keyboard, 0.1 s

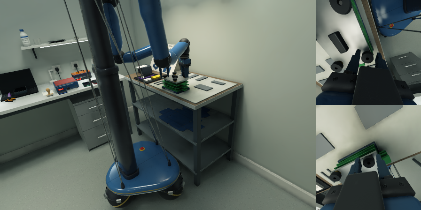R 165 397 1274, 0 100 0, 30 0 -95, 43. L 13 399 1312, 0 100 0, -100 0 -6, 43. Base. Camera 1296, -4 44 90, 100 10 0

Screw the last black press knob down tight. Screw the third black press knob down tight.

L> r1 w1 q11 x5
